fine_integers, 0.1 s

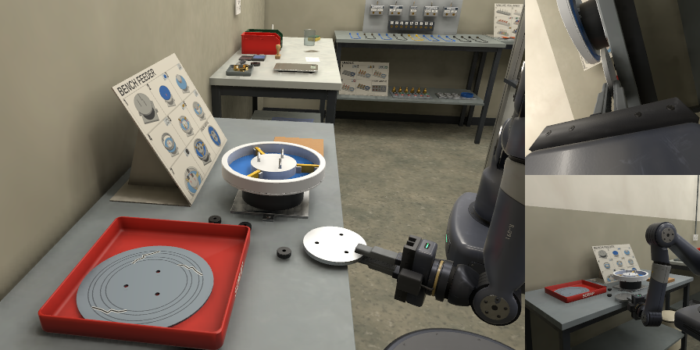R 320 322 13, 99 -11 0, 0 0 -100, 8. Camera 216 1001 479, 37 -83 -42, -91 -42 1
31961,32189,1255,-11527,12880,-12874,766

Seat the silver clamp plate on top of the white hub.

32025,32123,3622,-11476,12836,-12907,0
